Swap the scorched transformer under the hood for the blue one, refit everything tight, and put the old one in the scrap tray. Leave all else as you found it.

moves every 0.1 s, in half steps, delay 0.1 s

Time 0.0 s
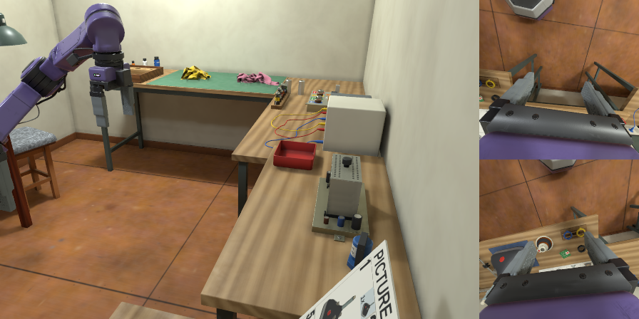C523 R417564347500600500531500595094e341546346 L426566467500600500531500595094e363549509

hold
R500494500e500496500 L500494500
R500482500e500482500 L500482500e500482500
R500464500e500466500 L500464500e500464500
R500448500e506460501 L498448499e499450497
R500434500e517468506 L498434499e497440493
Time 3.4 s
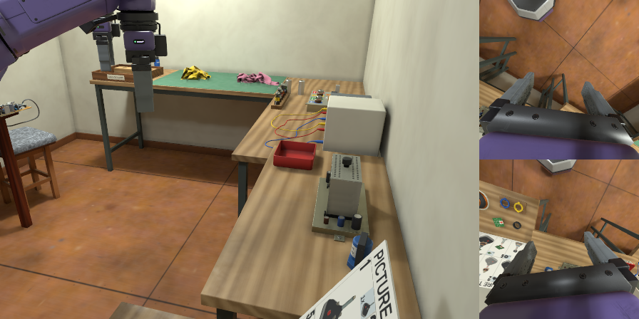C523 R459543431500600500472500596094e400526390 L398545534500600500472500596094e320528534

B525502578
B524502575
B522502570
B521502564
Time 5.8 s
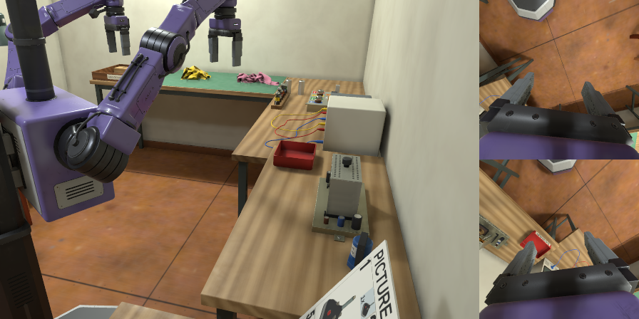C523 R495543546500600500430500572094e463525481 L393545610500600500430500572094e329528576

R497498498 B547499500
B539500501
B528500502
B517500501
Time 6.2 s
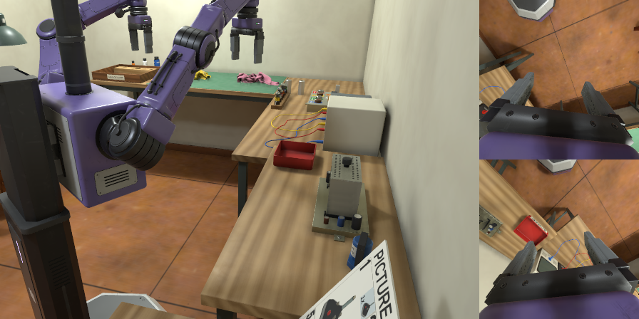C523 R510544561500600500430500572094e475525493 L408546625500600500430500572094e341528588

B506500499
B502500494
B504499486
B508499476
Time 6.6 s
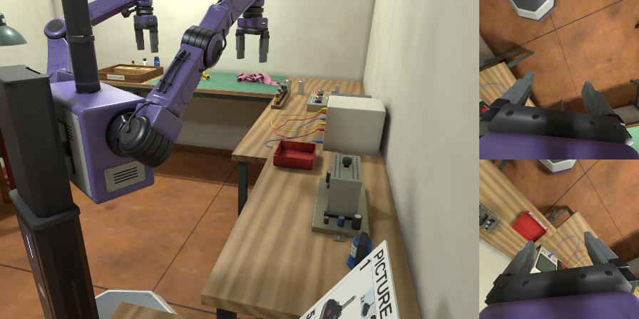C523 R511543560500600500431500573094e477525493 L410545625500600500431500573094e345528591

R508504502 B512499467
L508502502 B515499458
B517499450
B519499442
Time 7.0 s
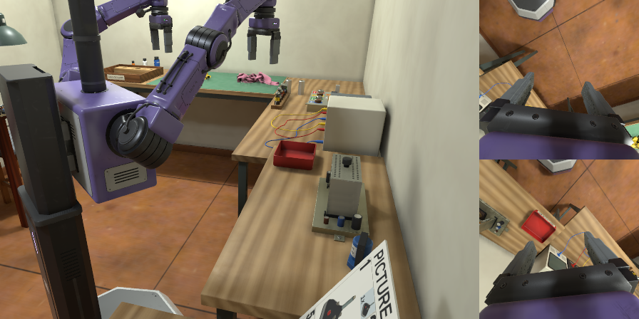C523 R524543551500600500440500580094e483525486 L431545626500600500440500580094e364528600

R500498496 L502498497 B522498436
R504500498 B524498430
L505502499 B525498427
B526498424
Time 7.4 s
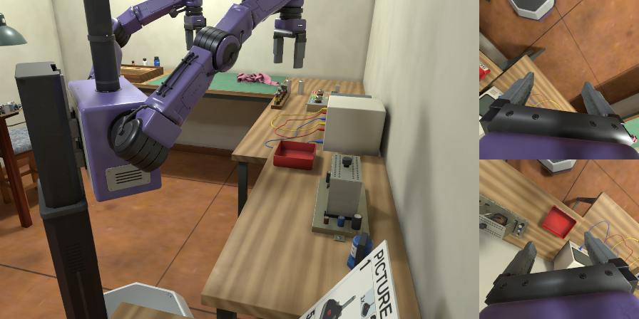C523 R543543528500600500457500590094e490525473 L467545621500600500457500590094e398528609

B527498421
L499498497 B528498420
R499500497 B528498419
B527497420
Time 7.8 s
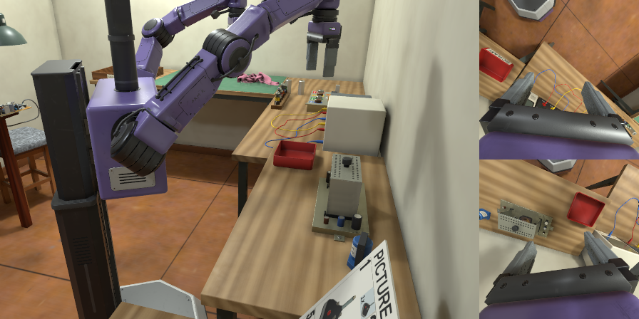C523 R562543494500600500483500598094e496525457 L514545604500600500483500598094e439528611

B526498422
B525498427
B524498431
B522498435
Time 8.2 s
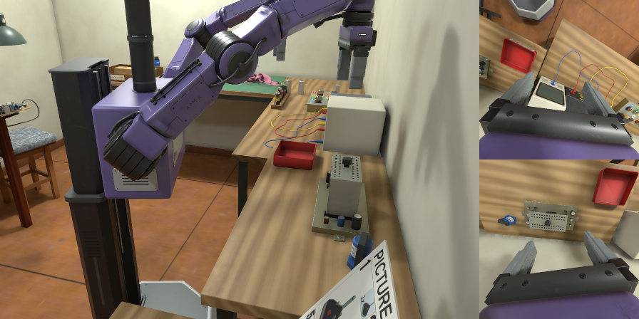C523 R569543465500600500503500600094e497524441 L544545583500600500503500600094e476527604

R500500500 B520498443
B517498450
L496498502 B514499457
B512499466
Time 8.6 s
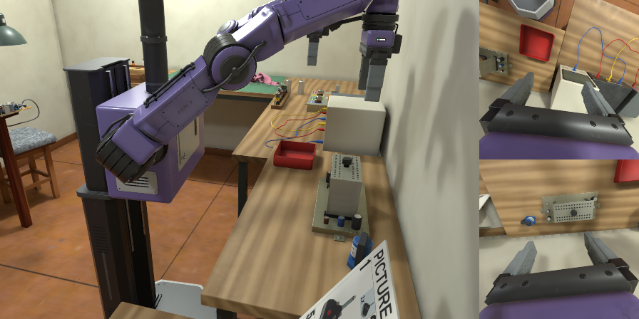C523 R571543441500600500520500598094e495525430 L566545561500600500520500598094e501527594

R498498503 B509499474
L498500503 B505499483
R500500504 L498500503 B502499492
hold
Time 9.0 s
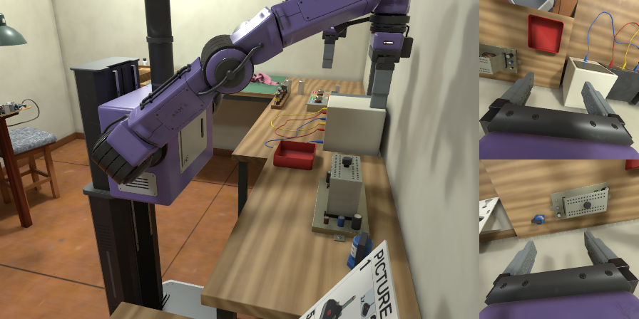C523 R571543431500600500526500597094e495525427 L574545552500600500526500596094e509528590

hold
hold
hold
R501514510500482500460 B500500500
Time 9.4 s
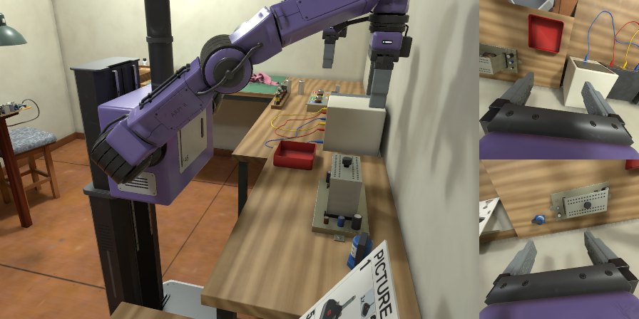C523 R570543432500600500526500596094e495525427 L573545552500600500526500596094e509528590

R499528525500462500460
R498554550500426500463
R496576568500398500500
R497594582500374500500
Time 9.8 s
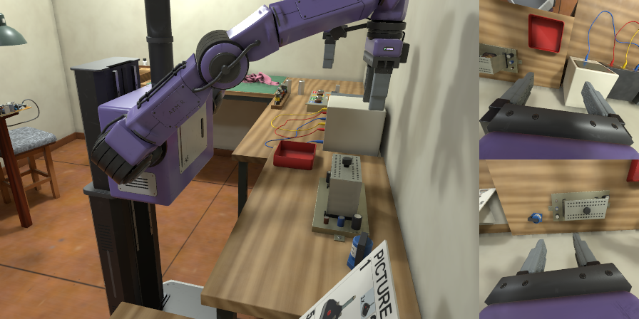C523 R570549437500600500499500600042e491521427 L573545552500600500526500596094e509528590

R498602588500364500500
R498602588500364500500
R499596583502370501500
R497582571503390499500e518516494
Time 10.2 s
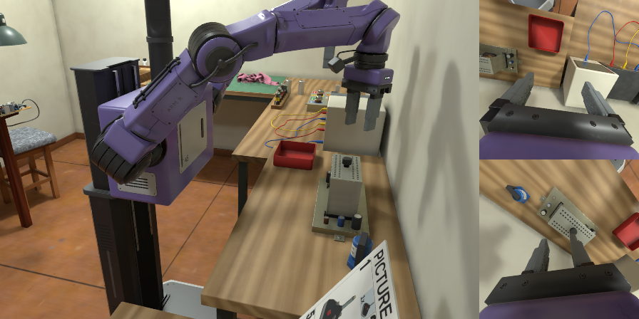C523 R570567452500600499428500569042e491520428 L573545552500600500526500596094e509528590

R497566555503416499500e517516491
R496550533501448498500
R497538517500472500500
R499526506
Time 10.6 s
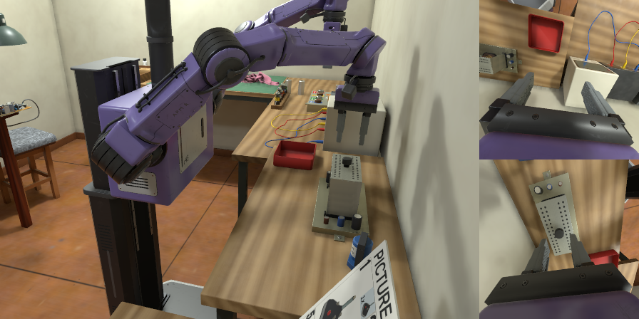C523 R570578461500600500404500528042e493523427 L573545552500600500526500596094e509528590

R501516503
hold
hold
hold
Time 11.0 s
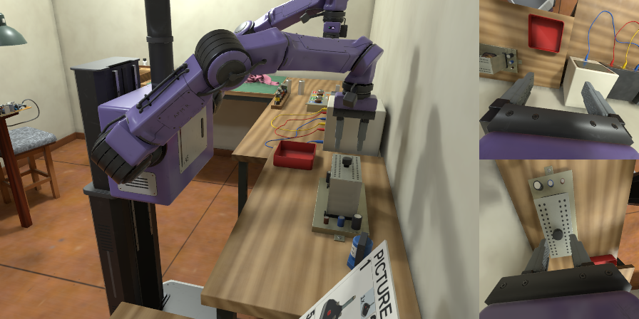C523 R570581462499600500403499526042e494523427 L573545552500600500526500596094e509528590

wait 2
R500516496501502498500
R500534493
R500548493
R499550495
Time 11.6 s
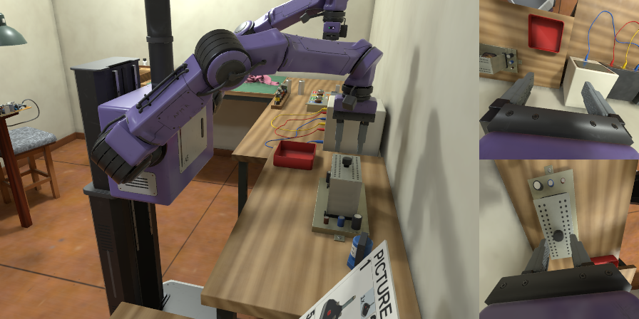C523 R570586461500600500404500526042e494523426 L573545552500600500526500596094e509528590

R499542497
R498530499
R500518500
R500510500
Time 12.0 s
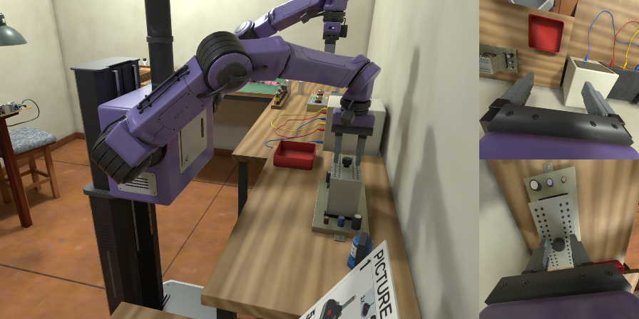C523 R570591461500600500404500526042e494524426 L573545552500600500526500596094e509528590

hold
R500502500500500500460
R500500500500500500460
R500500500500500500476
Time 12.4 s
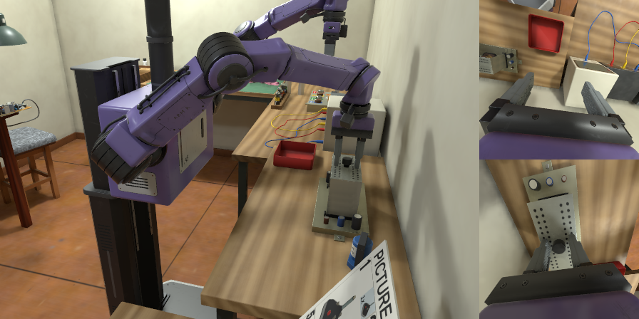C523 R570592461500600500404500527023e494524426 L573545552500600500526500596094e509528590

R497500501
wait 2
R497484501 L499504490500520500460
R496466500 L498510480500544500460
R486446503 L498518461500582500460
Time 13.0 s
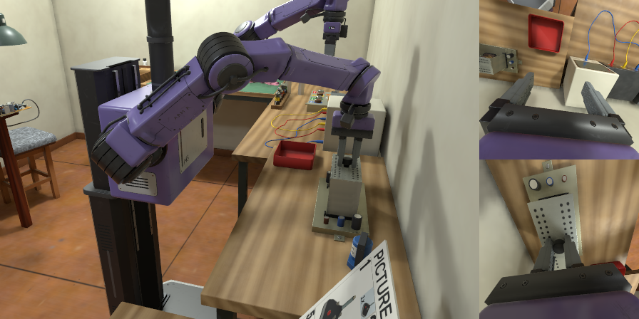C523 R570592461500600500404500527023e494524426 L574546551500600500532500595070e509528590

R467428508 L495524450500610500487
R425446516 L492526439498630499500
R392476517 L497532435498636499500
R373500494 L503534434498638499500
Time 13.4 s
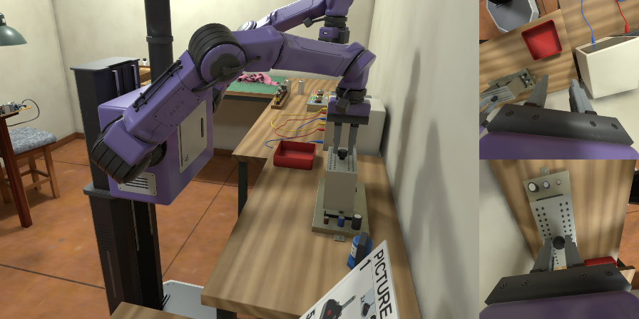C523 R560582463501600500404501527024e486516424 L573551541500600500588500547042e512528588

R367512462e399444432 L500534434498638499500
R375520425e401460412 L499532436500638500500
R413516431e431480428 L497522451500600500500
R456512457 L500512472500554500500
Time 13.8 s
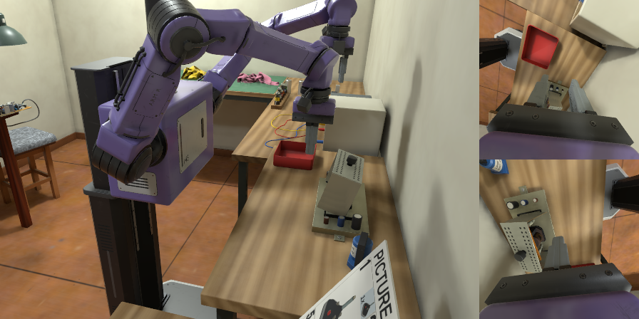C523 R541584455501600500404501527000e469508412 L573556531500600500597500477042e515528584

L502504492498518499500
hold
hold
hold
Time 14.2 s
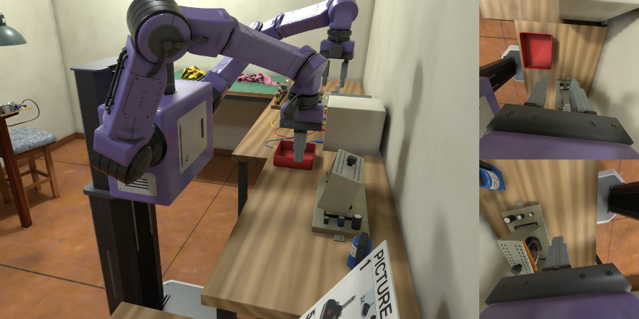C523 R538585453500600500404500527000e468508410 L573557530500600500593500463042e515528584

R501500498500500500540
R521496503501502503540
R548490510501502505529
R587482518502504508500
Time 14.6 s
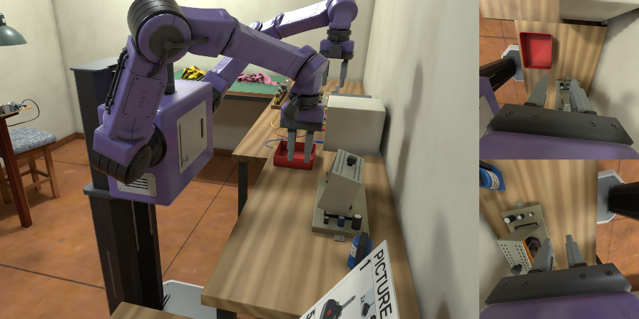C523 R541584453499600501404499527042e471509412 L573557529500600500593500463042e515528584

R615476523504506512500
R627474525503508514500
R627476525503508514500
R614480524503506511500
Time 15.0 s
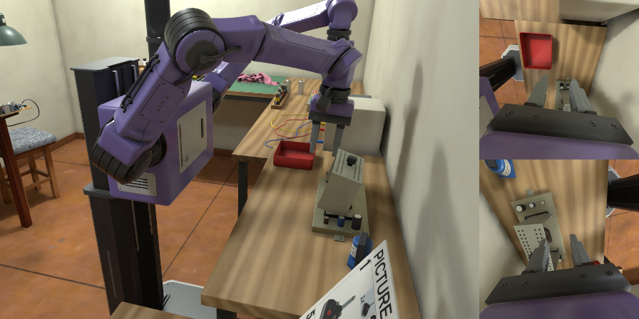C523 R559580456492600503405491530042e490520422 L573557529500600500593500463042e515528584

R598486519502506508500
R567498513502504504500
R538512507502502501500
R515516502
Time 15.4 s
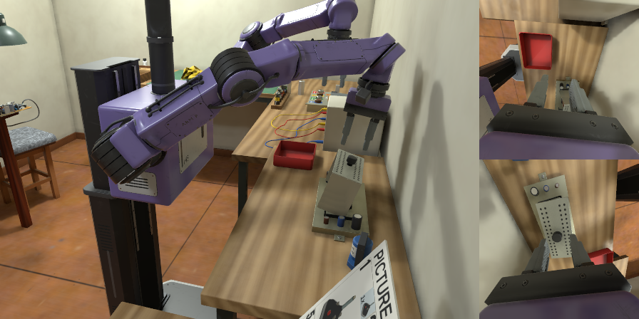C523 R574579459486599505407486533042e503536432 L573557529500600500593500463042e515528584

R504514500
hold
hold
hold
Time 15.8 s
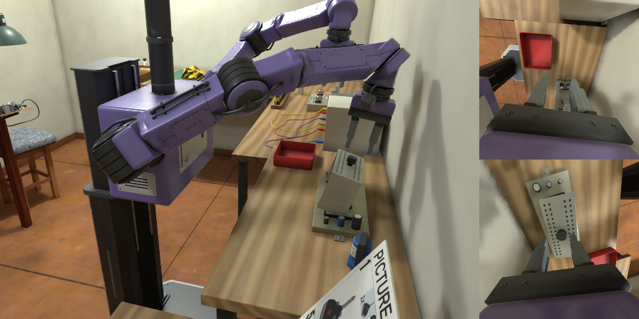C523 R575581459487599505407486533042e503536432 L573557529500600500593500463042e515528584

hold
hold
R493514500503500507500
R487528502504500512500
R484542504505500515500
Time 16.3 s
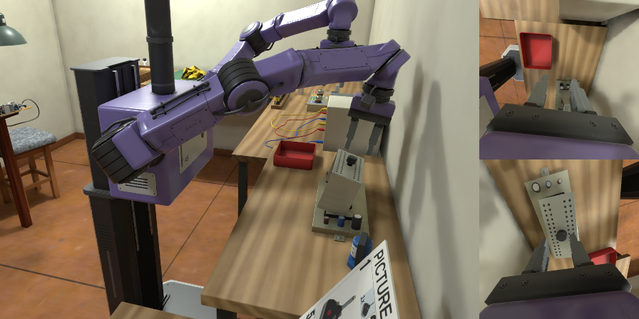C523 R574583460484598506407483533042e504537432 L573557529500600500593500463042e515528584

R484544504503500514500
R486538503503500511500
R491528504
R495516501502500504500
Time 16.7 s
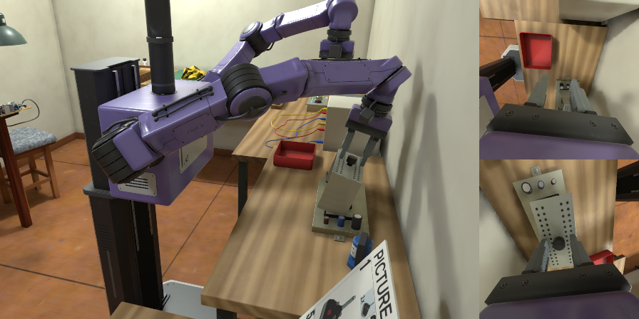C523 R572590460477597508409476533042e505539431 L573557529500600500593500463042e515528584

R497510501
hold
R500502500500500500460
R500500500500500500460
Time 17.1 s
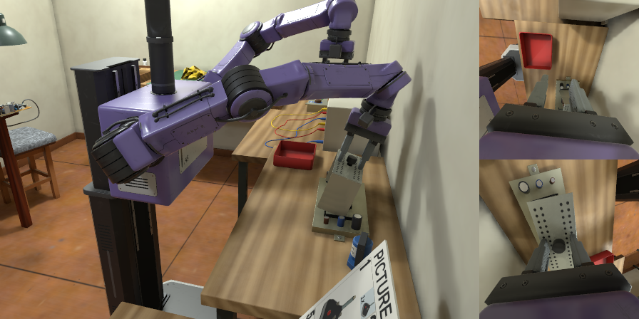C523 R572591460476597508409475532023e505540430 L573557529500600500593500463042e515528584

R500500500500500500467
hold
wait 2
R497482501499498497500
R492466502497498493500 L499500497500504500500
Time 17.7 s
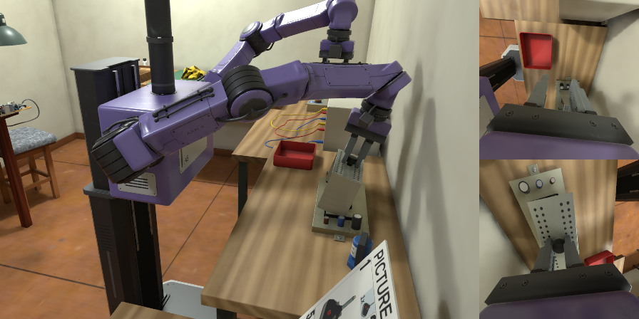C523 R572591460476597508409475532023e505540430 L573557529500600500593500463042e515528584

R480460506494494480500 L499504490500520500500
R467468508490490466500 L498510480500544500500
R463478508489488463500 L497518463500580500500
R465484504491490469500e433424476 L499526448500610500500
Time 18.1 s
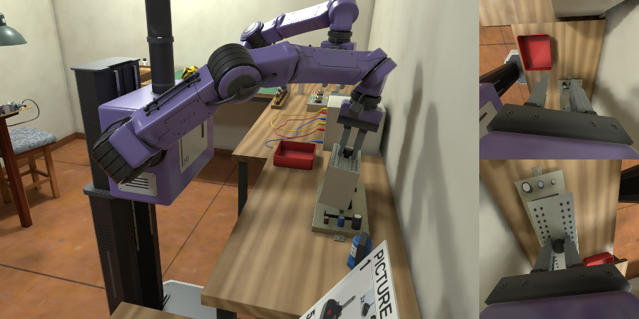C523 R568585462492600503405492529023e495525428 L573559526500600500582500443042e516528583

R465492507494494482500 L499530439499628497500
R460498508 L502534436498636499500
R438500509 L500532434498638499500
R415500505 L499532436498640499500
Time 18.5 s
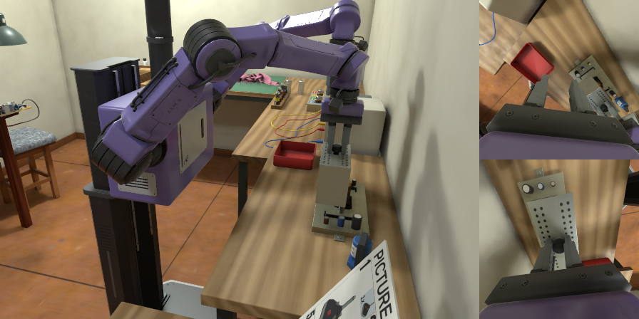C523 R561585463500600500404500526023e487517425 L573564516500600500516500401042e520528578

R391502479 L497532435499640497500
R380506447 L498532433499640497500
R386510415e406464408 L498532433500640500500
R395514395e418492376 L501532433500640500500
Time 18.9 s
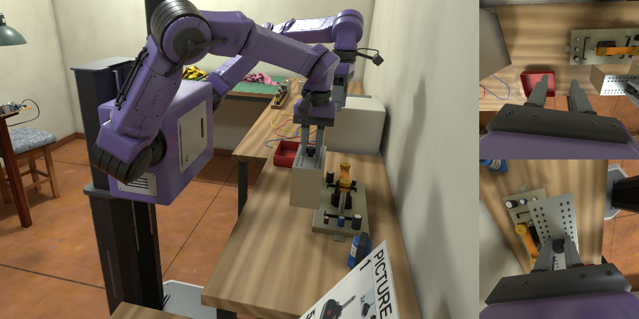C523 R539586454501600500404501526023e472508415 L573570503500600500429500429042e524528571

R407516388e431522351 L500532434498638499500
R416520391e440546347 L500534434498638499500
R435530414499498502500e459552377 L500532434498640499500
R456542441e477542418 L500532437500640500500
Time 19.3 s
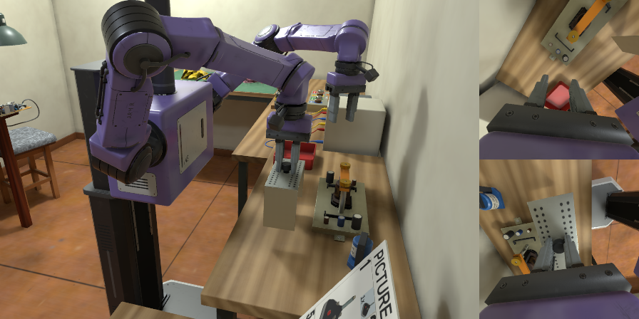C523 R526589438500600500403500526023e460514390 L573575493500600500400500495042e528529563

R478542470 L500532437500640500500
R493534489 L500534437500640500500
R499522497 L500534437498638499500
R499514497 L499532439498634499500
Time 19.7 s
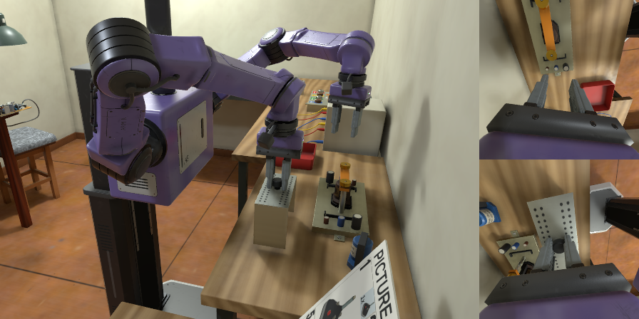C523 R524596435500600500403500525023e460517385 L573581482500600500430500571042e532531554

L498530445500616500500
L498526457500594500500
L499528474500560500500
L501526487498532499500
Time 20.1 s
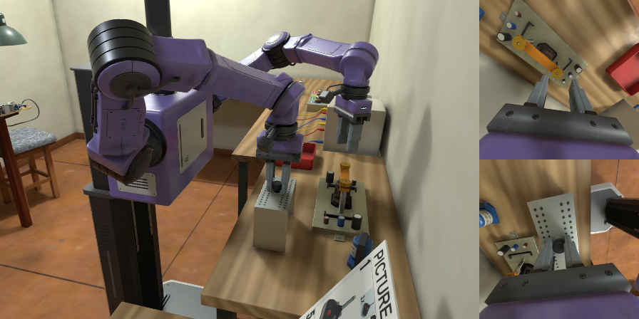C523 R524596434500600500403500525023e460517385 L573586473500600500482500598042e534534548

L500522496
L500514500
hold
hold
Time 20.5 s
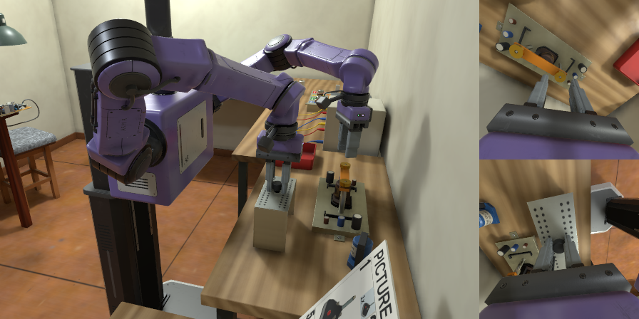C523 R524596434500600500403500525023e460517385 L573589473500600500487500599042e535535548

hold
R499500502500500500520 L502516501502498501500
L504534505
L504546505
R500496500 L502548504
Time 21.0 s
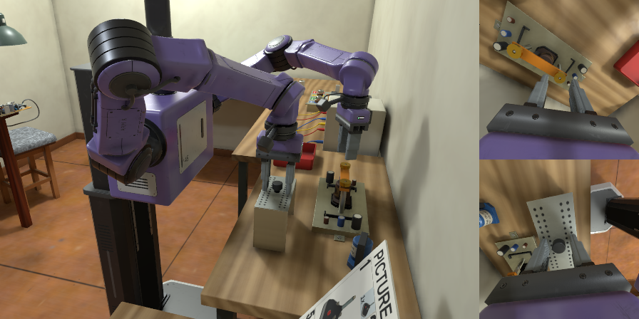C523 R524596434500600500403500525043e460517385 L573593473500600501487499599042e536537548

R500476500500502500500 L501538503
R501454498500508500500e490500494 L500528500
R502446497500534500500e490506489 L500516500
R503452495500564500500e497510486
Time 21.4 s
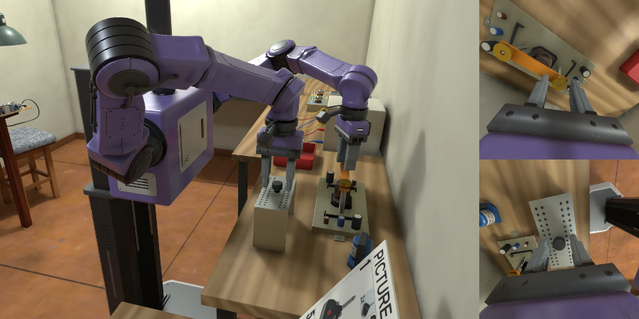C523 R524592434500600500404500528043e459517384 L573599474500600501487499599042e537539549

R507468492500596500500e498502496 L500504500
R510484492500616500500e500500500 L500502500500498500460
R508494491500628500500e500496504 L500500500500498500460
R508498491500632500500e501498503 L500500500500500500460
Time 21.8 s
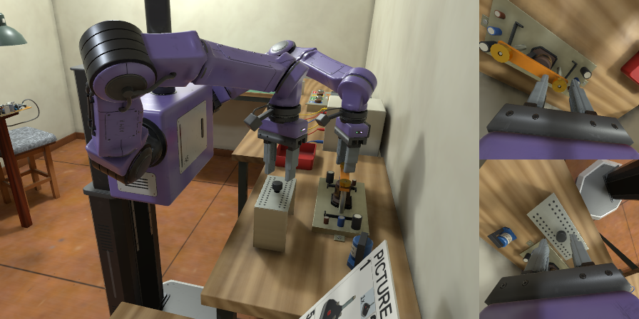C523 R525586433500600500443500582043e458517384 L573600474500600501486499599042e537539549

R508498491500634500500e501498503
R508500491500634500500e501498503
R508500491500634500500e501500503 L500500500500500500476
R509500489500634500500e499496506 L500500500500492500500
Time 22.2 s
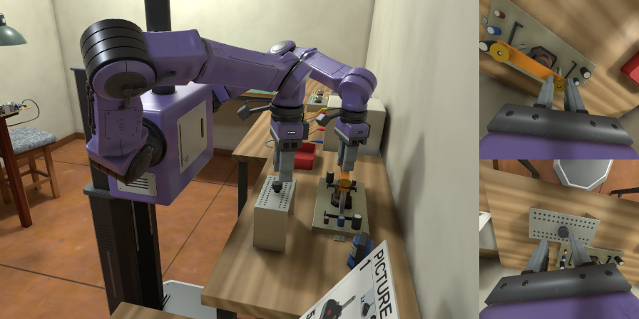C523 R527586431500600500519500598043e458517384 L573600474500600501486499599024e537539549

R509500489500634500500e500496504 L500500500500452500500
R509498489500634500500e499494506 L500500500500406500500
R508498491500634500500e500496504 L500500500500372500500
R508498491500634500500e494486517 L500500500500362500500
